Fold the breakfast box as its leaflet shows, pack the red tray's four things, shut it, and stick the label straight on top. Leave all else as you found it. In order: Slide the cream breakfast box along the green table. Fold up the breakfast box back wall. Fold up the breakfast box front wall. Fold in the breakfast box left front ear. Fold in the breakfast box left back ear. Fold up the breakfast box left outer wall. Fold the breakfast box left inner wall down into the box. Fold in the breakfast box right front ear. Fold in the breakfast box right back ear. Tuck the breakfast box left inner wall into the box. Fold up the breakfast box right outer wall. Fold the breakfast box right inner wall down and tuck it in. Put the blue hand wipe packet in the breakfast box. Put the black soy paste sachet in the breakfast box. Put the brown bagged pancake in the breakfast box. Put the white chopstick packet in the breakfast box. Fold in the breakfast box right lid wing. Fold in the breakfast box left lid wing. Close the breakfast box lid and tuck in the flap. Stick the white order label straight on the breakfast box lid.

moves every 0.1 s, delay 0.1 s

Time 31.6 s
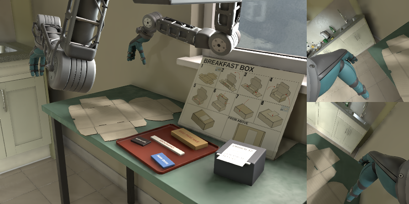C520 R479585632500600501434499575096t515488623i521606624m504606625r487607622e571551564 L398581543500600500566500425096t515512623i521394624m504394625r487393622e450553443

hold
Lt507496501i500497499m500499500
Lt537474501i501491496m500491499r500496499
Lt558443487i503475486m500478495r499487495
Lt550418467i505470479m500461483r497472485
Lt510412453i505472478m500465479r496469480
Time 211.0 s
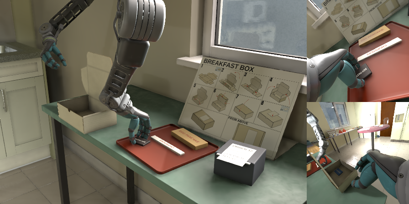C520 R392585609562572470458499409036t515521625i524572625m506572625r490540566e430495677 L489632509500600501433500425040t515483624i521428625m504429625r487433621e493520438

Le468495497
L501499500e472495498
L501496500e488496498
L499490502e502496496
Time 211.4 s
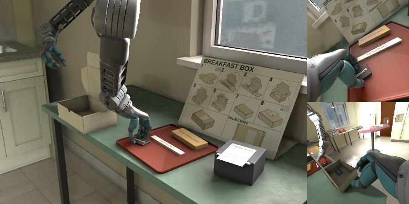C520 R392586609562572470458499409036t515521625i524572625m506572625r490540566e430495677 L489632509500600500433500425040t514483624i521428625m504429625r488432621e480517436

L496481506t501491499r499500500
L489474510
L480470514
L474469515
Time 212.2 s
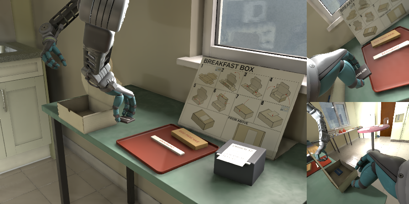C520 R392585609562572470458499409036t515521625i524572625m506572625r490540566e430495677 L473613517500600501434501425040t514483624i521428625m504429625r487432621e473512433

L464494529t502491499
L466498535e468512526
L468499539
L469500540
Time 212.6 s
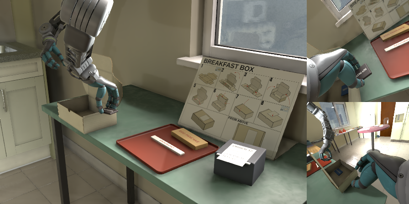C520 R392585609562572470458499409036t515521625i524572625m506572625r490540566e430495677 L457610529500600501434501425040t515483624i521428625m504429625r487432621e461516441

L469500541
L469500541
L468500540
L469500540e477507539
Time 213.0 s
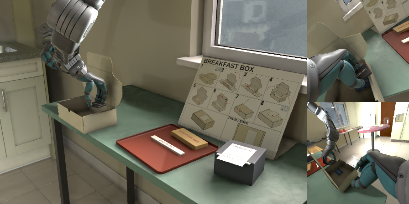C520 R392585609562572470458499409036t515521625i524572625m506572625r490540566e430495677 L443610546500600500434501425040t515483624i521428625m504429625r487432621e450521456

L470502540e479505541
L471506538e484506543
L476515535e490508544
L481524529
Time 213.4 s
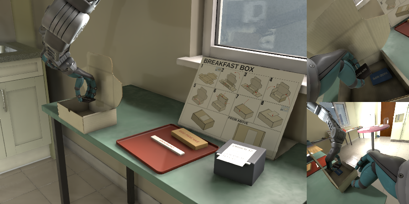C520 R392585609562572470458499409036t515521625i524572625m506572625r490540566e430495677 L429611563500600500434501425040t515483624i521428625m504429625r487432621e441524474

L488532519
L494537510500500500500
L499534503
L500526501e504503521
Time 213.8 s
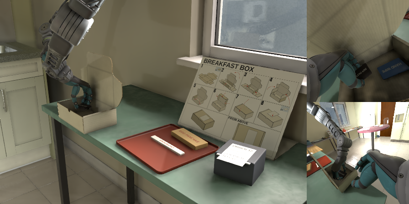C520 R392585609562572470458499409036t515521625i524572625m506572625r490540566e430495677 L423625572501600500434501425040t515483624i521428625m504429625r487432621e442529492

L500514499e500499510
hold
hold
hold
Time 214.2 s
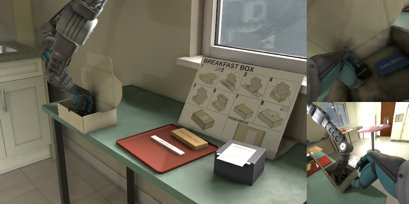C520 R392585609562572470458499409036t515521625i524572625m506572625r490540566e430495677 L423631572500600500434500425040t515483624i521428625m504429625r487432621e443529498

hold
L501500499500498500500
L502501497500497500500e505504494
L502501496501496500500e508506492
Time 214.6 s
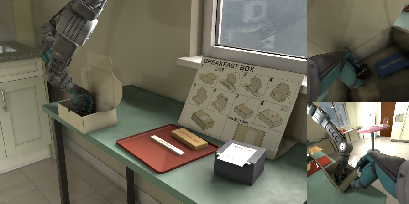C520 R392585609562572470458499409036t515521625i524572625m506572625r490540566e430495677 L423632571500600500435500424040t515483624i521428625m504429625r487432621e443530497

L503501497501496499500e508506492
L502502497500497500500
L501503499e506503500
Le505502502
